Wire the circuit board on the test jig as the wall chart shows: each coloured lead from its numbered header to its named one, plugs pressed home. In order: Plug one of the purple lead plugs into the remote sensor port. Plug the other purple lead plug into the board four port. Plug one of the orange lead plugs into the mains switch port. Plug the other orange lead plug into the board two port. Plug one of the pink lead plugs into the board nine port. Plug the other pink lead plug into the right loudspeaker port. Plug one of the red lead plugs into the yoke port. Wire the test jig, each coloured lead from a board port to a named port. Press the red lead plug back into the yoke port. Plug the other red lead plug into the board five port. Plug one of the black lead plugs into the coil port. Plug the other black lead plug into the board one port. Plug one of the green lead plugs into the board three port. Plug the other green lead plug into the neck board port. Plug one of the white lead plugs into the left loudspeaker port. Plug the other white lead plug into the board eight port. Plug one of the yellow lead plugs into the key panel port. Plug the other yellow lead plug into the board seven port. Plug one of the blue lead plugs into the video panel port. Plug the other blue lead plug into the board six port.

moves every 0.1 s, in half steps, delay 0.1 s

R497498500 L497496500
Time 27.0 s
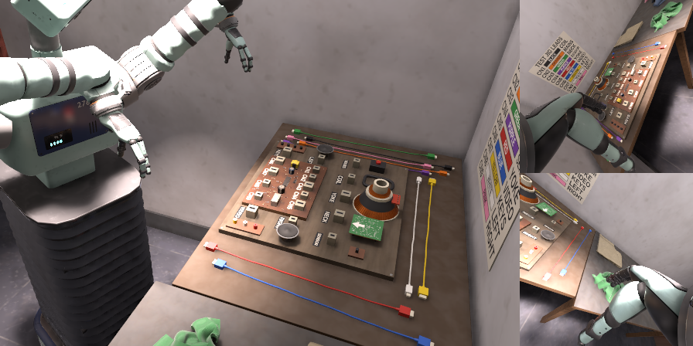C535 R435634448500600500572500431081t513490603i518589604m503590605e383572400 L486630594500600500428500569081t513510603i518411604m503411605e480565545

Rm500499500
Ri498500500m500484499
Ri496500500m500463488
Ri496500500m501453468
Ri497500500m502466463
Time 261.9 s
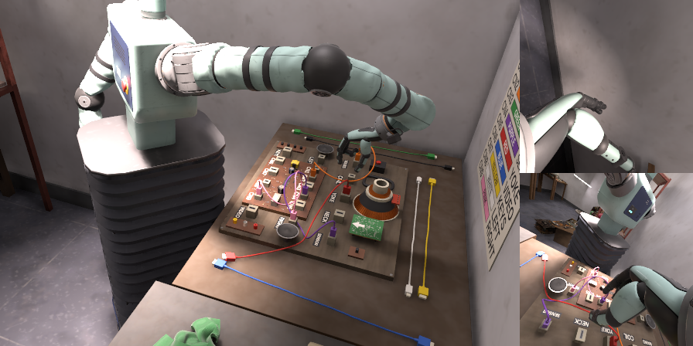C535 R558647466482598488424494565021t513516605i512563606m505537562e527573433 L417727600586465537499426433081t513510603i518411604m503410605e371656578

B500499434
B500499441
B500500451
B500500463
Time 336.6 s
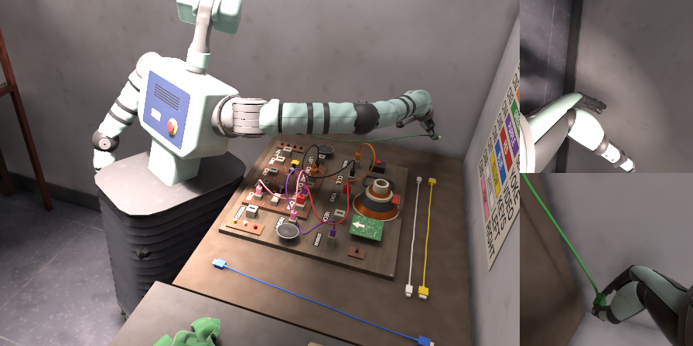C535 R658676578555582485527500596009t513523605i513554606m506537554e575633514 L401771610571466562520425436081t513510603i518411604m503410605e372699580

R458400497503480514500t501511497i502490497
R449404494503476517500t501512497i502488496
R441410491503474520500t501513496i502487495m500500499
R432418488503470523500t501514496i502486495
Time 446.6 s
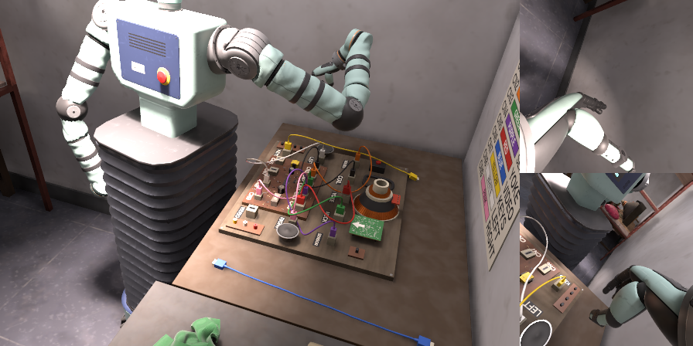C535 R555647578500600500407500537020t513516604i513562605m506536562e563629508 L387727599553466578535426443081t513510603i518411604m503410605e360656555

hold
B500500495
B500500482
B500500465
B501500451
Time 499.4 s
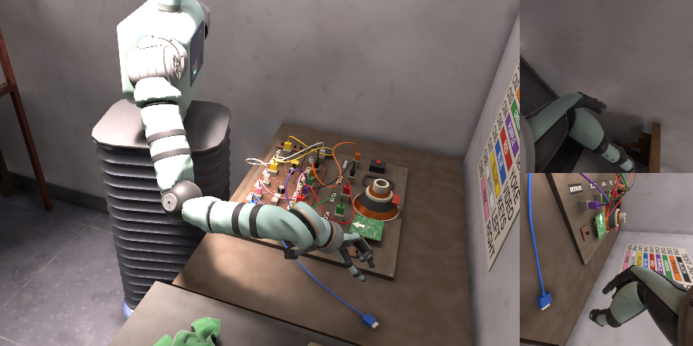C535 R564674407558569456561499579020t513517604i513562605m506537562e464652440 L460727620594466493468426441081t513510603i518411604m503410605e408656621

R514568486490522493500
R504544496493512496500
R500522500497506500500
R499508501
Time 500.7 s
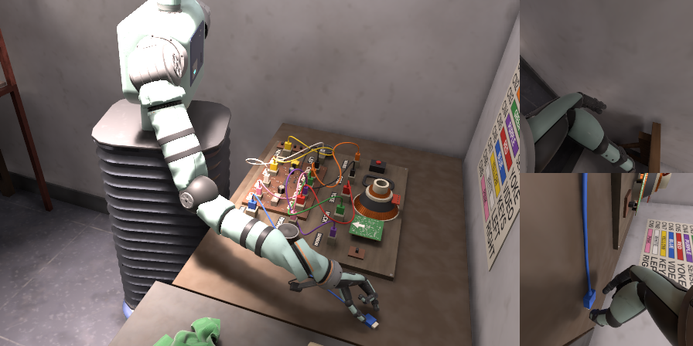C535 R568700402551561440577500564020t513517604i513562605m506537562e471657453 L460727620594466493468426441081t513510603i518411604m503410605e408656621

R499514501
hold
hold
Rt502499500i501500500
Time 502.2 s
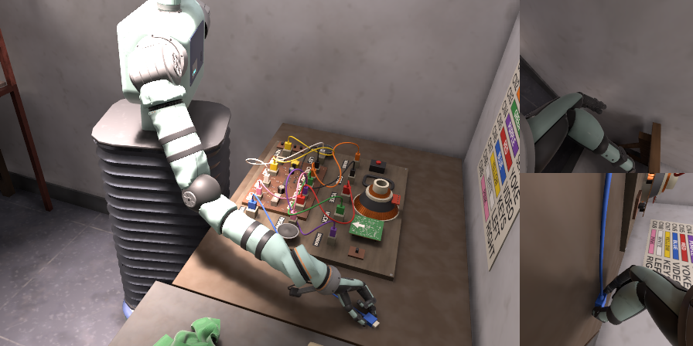C535 R568702402551561439577500564011t511524604i512557606m506537562e472657453 L460727620594466493468426441081t513510603i518411604m503410605e408656621

Rt501502500i501495499
Rt502507498i502490497m500500499
Rt502512496i502485495m500500497
Rt502513496i503484495
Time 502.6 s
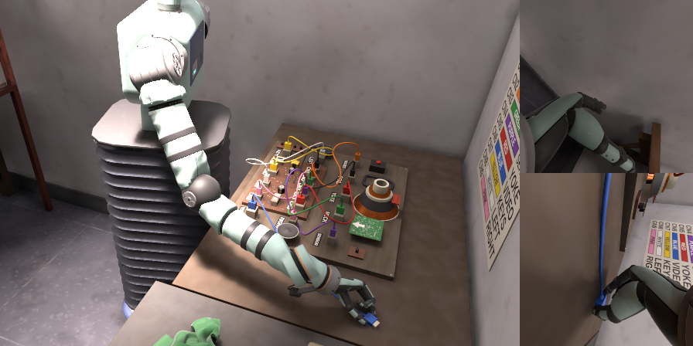C535 R568702402551561439577500564008t512525604i512555606m506537561e472657453 L460727620594466493468426441081t513510603i518411604m503410605e408656621

R499502499t502513496i503484495m500500497
R499494499m500500497
R497482497
R497458500t502511497i502487496m500500497
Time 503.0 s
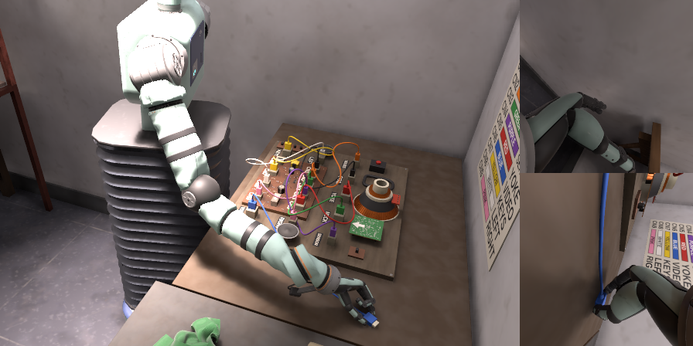C535 R568701402551561439577500564008t512525604i513555606m506537557e471658453 L460727620594466493468426441081t513510603i518411604m503410605e408656621

R493434504500498500500t501507498i501491497
R483414511503494503500t501506499m500500497
R473400518506488506500t501508498
R466396522507482507500t501510497i501490497m500501498
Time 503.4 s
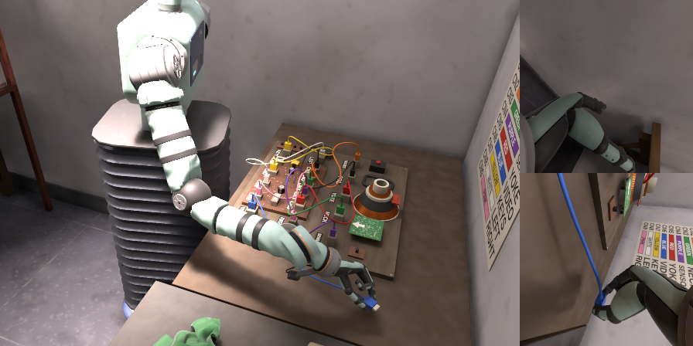C535 R564684404552564443574501567009t512524605i513554605m506537554e464658449 L460727620594466493468426441081t513510603i518411604m503410605e408656621

R459400526508480506500t501513496i501489497
R451406533508476509500t501514496i501488497e460478456
R446412542508472511500t501515496i502486496
R437422550511470514500
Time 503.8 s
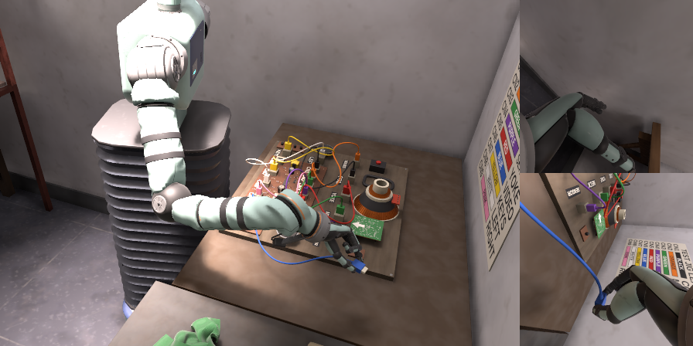C535 R554663412556570456561501579008t512525604i513554606m506538553e454653439 L460727620594466493468426441081t513510603i518411604m503410605e408656621

R433434557513466516500t502513496
R433450566511462517500
R431464573511460520500
R434472578510458521500
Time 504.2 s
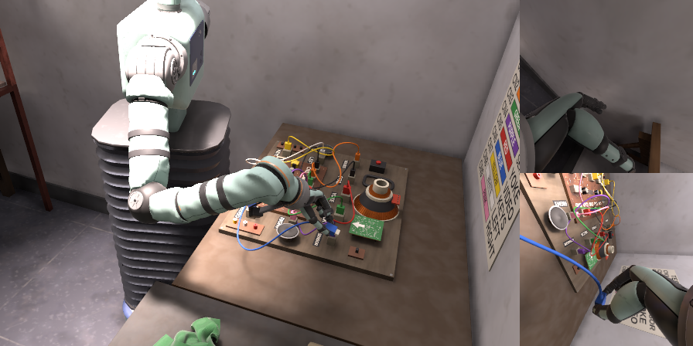C535 R538653426555580476539501592008t513525604i513554606m506538553e445646430 L460727620594466493468426441081t513510603i518411604m503410605e408656621

R439476581508458523500
R445474584507458524500e496472476
R449472588505458523500
R456480593504458524500
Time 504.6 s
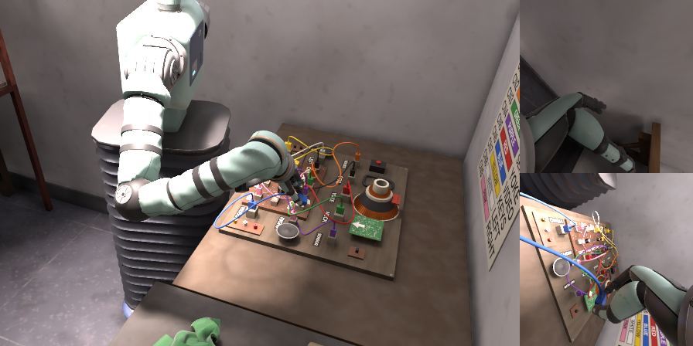C535 R525648445545589495509501600008t513525604i513554606m506538553e443640424 L460727620594466493468426441081t513510603i518411604m503410605e408656621

R460490597501458524500
R466494600500458523500
R472496603498458524500e562490498
R479496604497458525500e581494508
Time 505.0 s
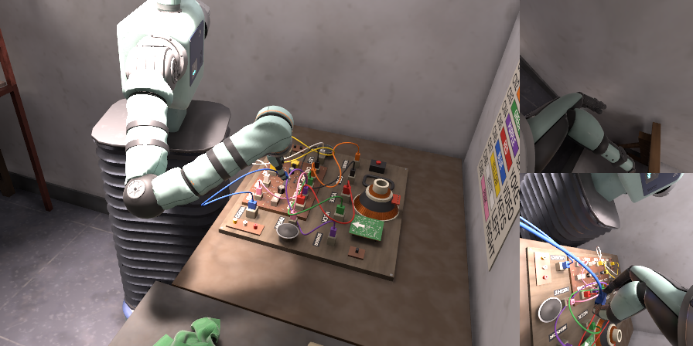C535 R517647467529596505478502597008t513525604i513554606m506538553e452636422 L460727620594466493468426441081t513510603i518411604m503410605e408656621

R484496607495460524500
R490496610494460520500
R494496612493460518500
R498496610491460520500
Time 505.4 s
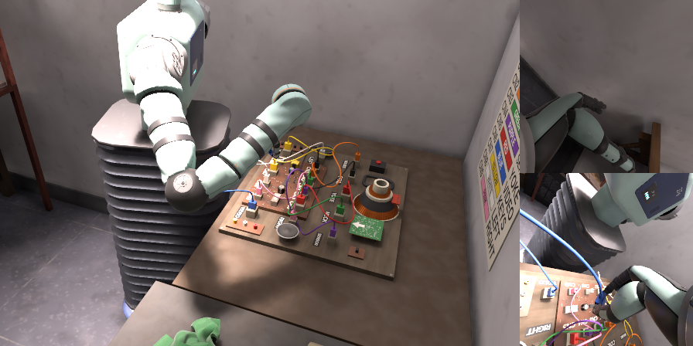C535 R514647491511599505450501586008t513525604i513554606m506538553e475634428 L460727620594466493468426441081t513510603i518411604m503410605e408656621

R503496612490460518500e618494578
R508496612488462517500e613490593
R513496613487462515500e608478602
R515498613486462514500t500514496i502485495e597468612
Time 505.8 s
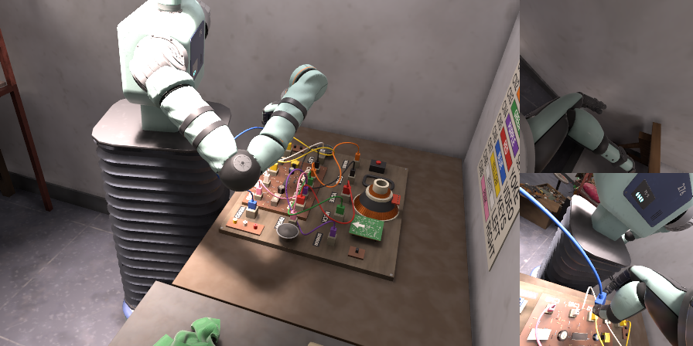C535 R515647515497600496426501568008t513525604i513554606m506538553e500631447 L460727620594466493469426441081t513510603i518411604m503410605e408656621

R518504611486464511500
R518528599487466510500
R517558584487470507500
R515580567490476504500
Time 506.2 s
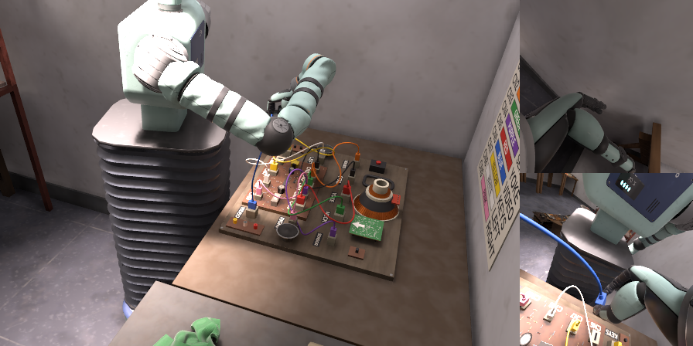C535 R519655536491598482411500546008t511525604i513554605m506538553e514624472 L460727620594466493469426441081t513510603i518411604m503410605e408656621

R512594550494480503500
R508600531496486501500
R505596520496490499500e485530551
R503578511499494499500
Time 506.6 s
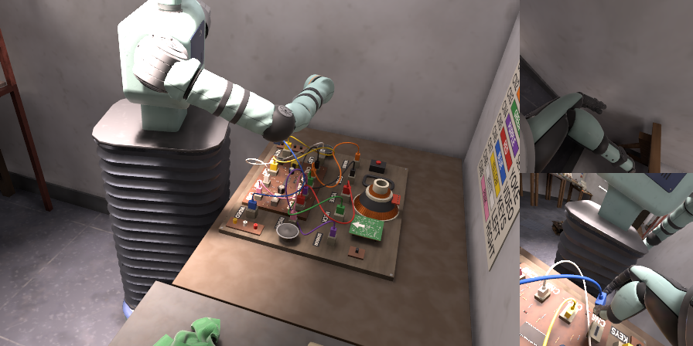C535 R521676544490597476407500536008t511525604i513554605m506538553e514627487 L460727620594466493469426441081t513510603i518411604m503410605e408656621

R500554503
R500532500
R500514500500498497500
Rt502510497i502490497m500500499
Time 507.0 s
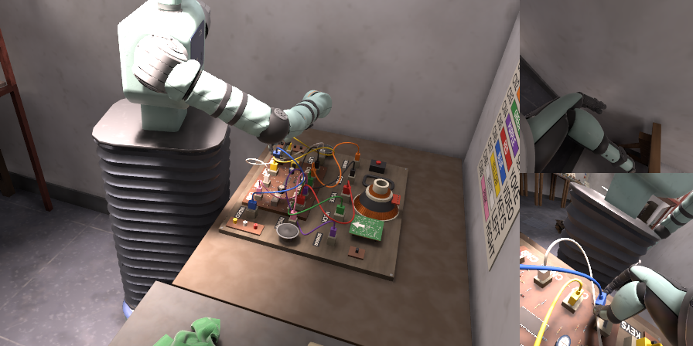C535 R521685545491597476406500534008t511525604i513554605m506538553e512630490 L460727620594466493469426441081t513510603i518411604m503410605e408656621

Rt502506498i501493498
Rm500500501
R499498499
hold
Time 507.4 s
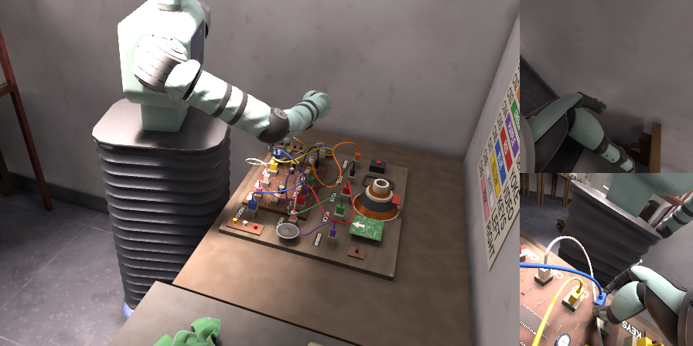C535 R521685545492597476406500534009t512524604i513554605m506538553e512630490 L460727620594466493468426441081t513510603i518411604m503410605e408656621

hold
hold
R499498496
hold
hold
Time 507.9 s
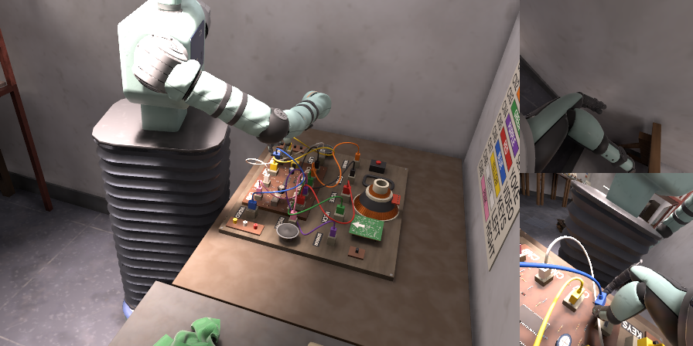C535 R521685545492597476406500534009t512524604i513554605m506538554e512631489 L460727620594466493468426441081t513510603i518411604m503410605e408656621

hold
R496506501500504497500
R496514504500506494500
R497516503500504494500
R500514503
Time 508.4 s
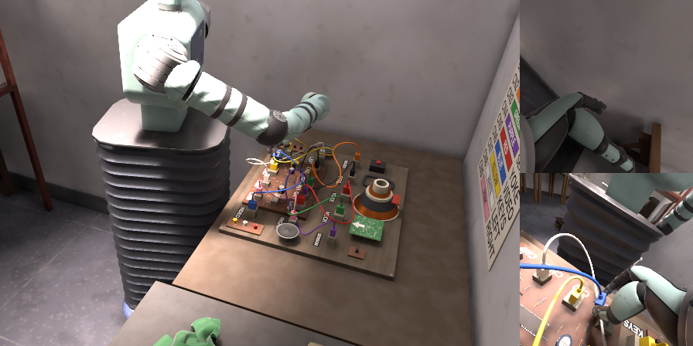C535 R521688545493597476407503537009t512524604i513554605m506538554e511632489 L460727620594466493468426441081t513510603i518411604m503410605e408656621

R500506506506500497500
R501498510510498496500
R503494509510500496500
R503494509510500496500
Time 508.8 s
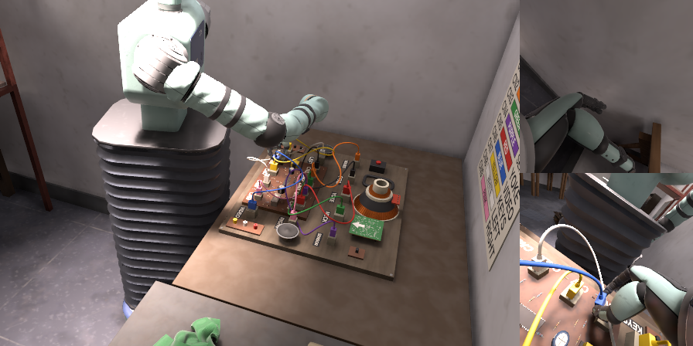C535 R522689547496598480407504537009t512524604i513554605m506538554e510634489 L460727620594466493468426441081t513510603i518411604m503410605e408656621

R503496509511500494500
R503496506510500496500
R501496504509500497500
R501496504
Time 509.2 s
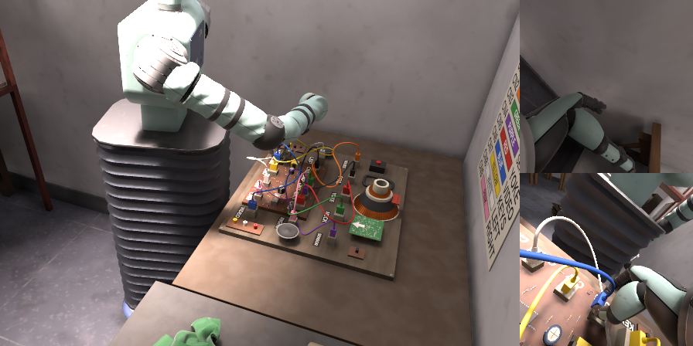C535 R522689549499599487407504537009t513524604i513554605m506538554e509635488 L460727620594466493468426441081t513510603i518411604m503410605e408656621

hold
R500492500
R499482499
R500474500
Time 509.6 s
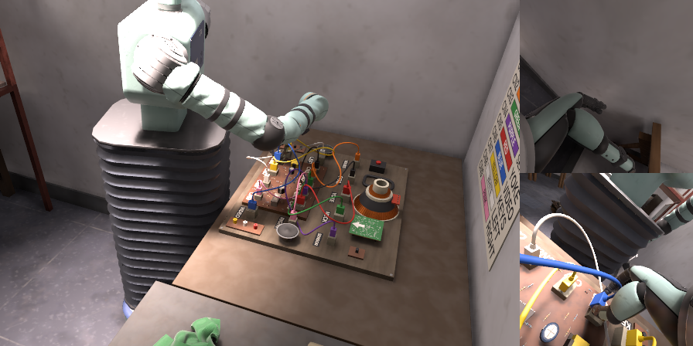C535 R523688550499599489407504537009t513524604i513554605m506538554e510634487 L460727620594466493468426441081t513510603i518411604m503410605e408656621

R507482504
R514496509
R510502507
R504504504
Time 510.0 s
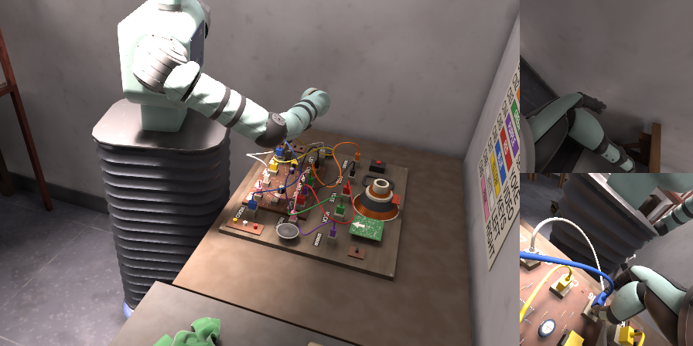C535 R525686551499599489407503537009t513524604i513554605m506538554e511632490 L460727620594466493468426441081t513510603i518411604m503410605e408656621

hold
hold
R499498499501500499500
hold
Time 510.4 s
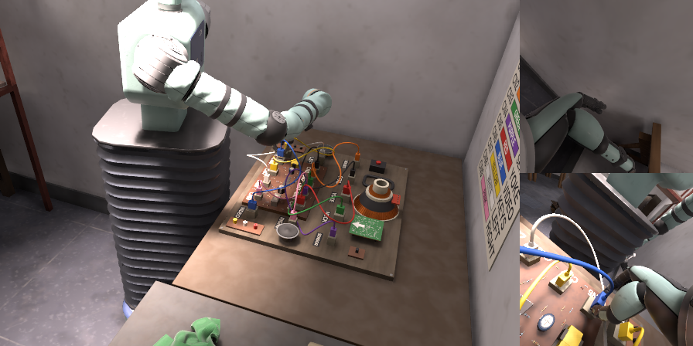C535 R525686552499599489407504537009t513524604i513554605m506538554e511633490 L460727620594466493468426441081t513510603i518411604m503410605e408656621

hold
R500498500498496507500
R501500501497494511500
R501502501497496508500
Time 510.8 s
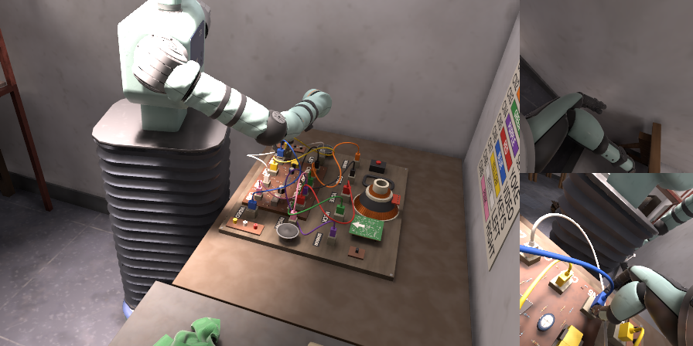C535 R525687552496599488406501535009t513524604i513554605m506538554e511631493 L460727620594466493468426441081t513510603i518411604m503410605e408656621

R500502500
R499504499
R499504499
R500502497
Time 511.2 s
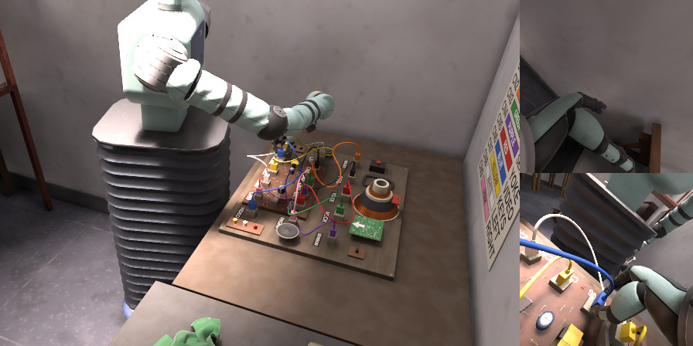C535 R525688552494599487406499534009t513524604i513554605m506538554e511631495 L460727620594466493468426441081t513510603i518411604m503410605e408656621

Rt501508499i502491498
Rt501510498i502490497
R499500499t501511498i502489497
Rt501514496i501486496
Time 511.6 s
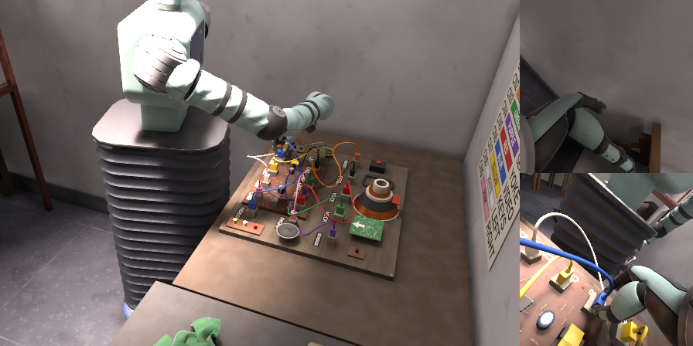C535 R525688552494599487406499534009t513524604i513554605m506538554e511631495 L460727620594466493468426441081t513510603i518411604m503410605e408656621

Rt502523492i503477491
Rt504532485i506469484
R499502496504502501500t504532485m500500499
R500506494507502502500t504532485i502469483
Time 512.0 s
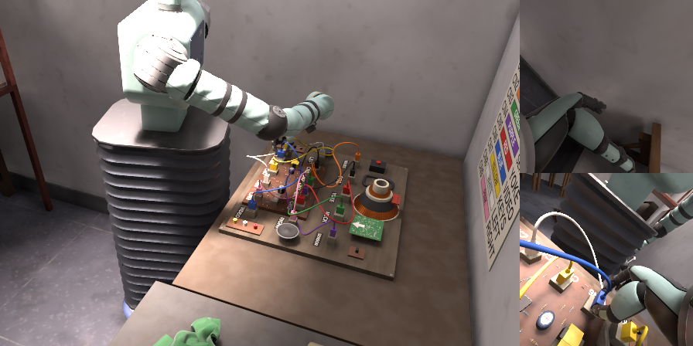C535 R525688552494599488406498534008t512525604i515553605m506538554e511631494 L460727620594466493468426441081t513510603i518411604m503410605e408656621

R499508496501500499500
R499508499496500496500t505532485i506468483
R500512500494502503500
R504514499496502510500
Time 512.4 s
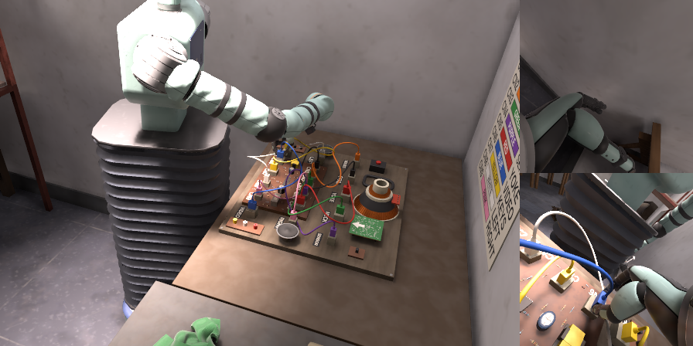C535 R525689552494599488406499535008t512525604i513553605m506538553e511631495 L460727620594466493468426441081t513510603i518411604m503410605e408656621

R504512496501500513500
R503512494508500511500
R500510494507502502500
R497510494504502490500
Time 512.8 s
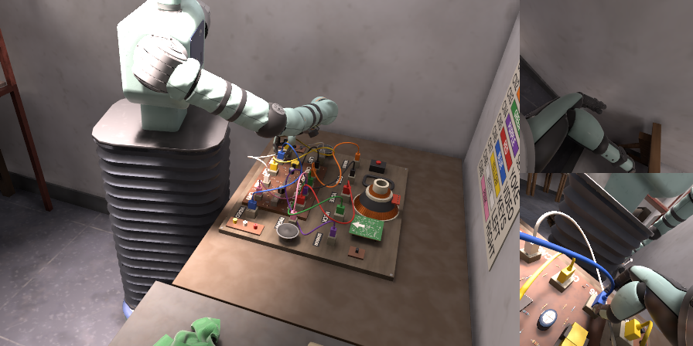C535 R526690552486598490407490536007t513525604i513553605m506538553e511631496 L460727620594466493468426441081t513510603i518411604m503410605e408656621

R496512496499500487500
R496512499493498490500
R499512499493498498500
R503512497496498507500
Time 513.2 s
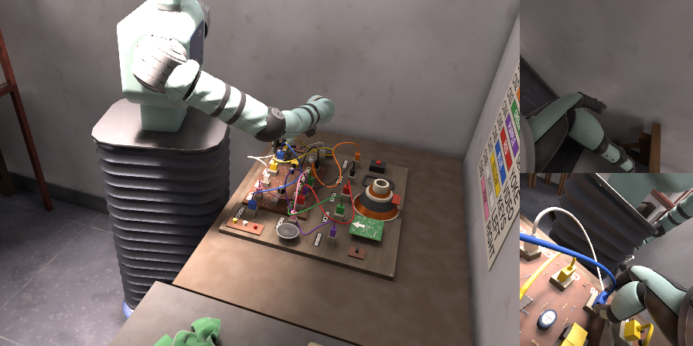C535 R525690552493599488407498535007t513525604i513553605m506538553e511632495 L460727620594466493468426441081t513510603i518411604m503410605e408656621

R501512496500498506500
R500510494503500500500
hold
R500510494501500499500
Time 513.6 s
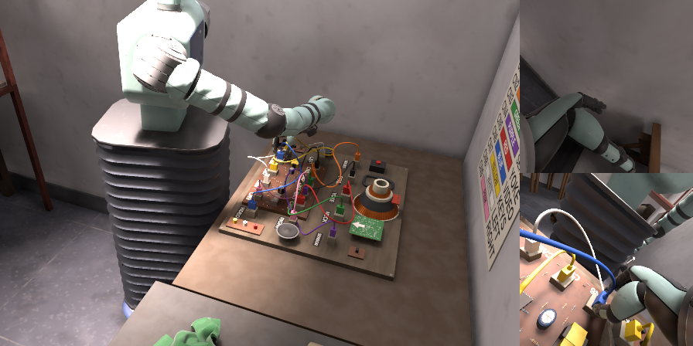C535 R525690552491599488406496535007t513525604i513553605m506538553e511631496 L460727620594466493468426441081t513510603i518411604m503410605e408656621

hold
hold
R500506497t503531486i506470485
R500500497t502519493i504482493m500499502
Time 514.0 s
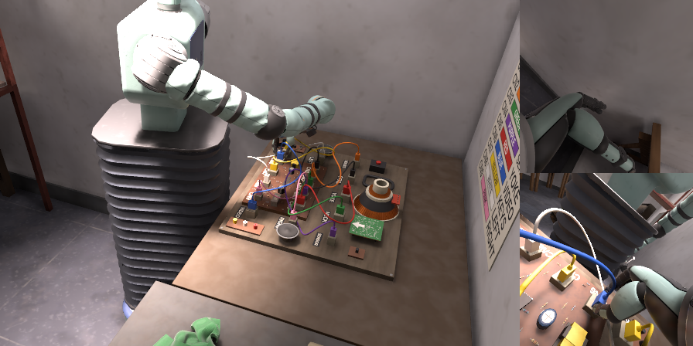C535 R525690552492599488406496535007t513525604i513553605m506538553e511631496 L460727620594466493468426441081t513510603i518411604m503410605e408656621

R500498497t500500499i501500499m499500505
R499494499t500491500i499509500m500498507
R500480497t499489500i498510500m500499507
R507458499t499490500i498509500m500500505
